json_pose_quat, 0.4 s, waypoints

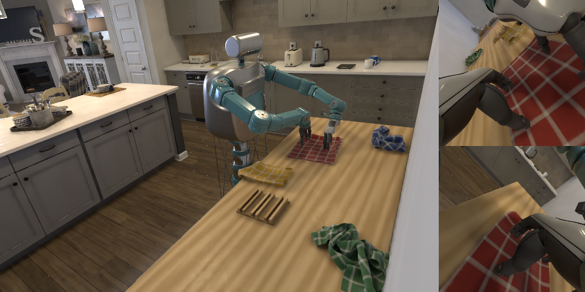R 415 50 896, 1 0 -100, -5 100 0, 78, tips 15 0 124, 21 93 126, 4 93 126. L 547 58 893, 0 0 -100, -5 100 0, 78, tips 15 0 125, 21 -93 125, 4 -93 126. Base. Camera 928 -1404 1616, -56 71 -43, 81 58 -11
{"right": {"position": [0.415, 0.050, 0.896], "rotation": [0.003, -0.023, 1.000, 0.000], "gripper": 0.078, "thumb": [0.015, 0.000, 0.124], "index": [0.021, 0.093, 0.126], "middle": [0.004, 0.093, 0.126]}, "left": {"position": [0.547, 0.058, 0.893], "rotation": [0.000, 0.024, -1.000, -0.001], "gripper": 0.078, "thumb": [0.015, 0.000, 0.125], "index": [0.021, -0.093, 0.125], "middle": [0.004, -0.093, 0.126]}, "base": [0.000, 0.000, 0.000]}

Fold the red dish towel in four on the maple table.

{"right": {"position": [0.415, 0.049, 0.878]}, "left": {"position": [0.548, 0.058, 0.876], "rotation": [-0.001, 0.024, -1.000, -0.001], "middle": [0.004, -0.094, 0.126]}}
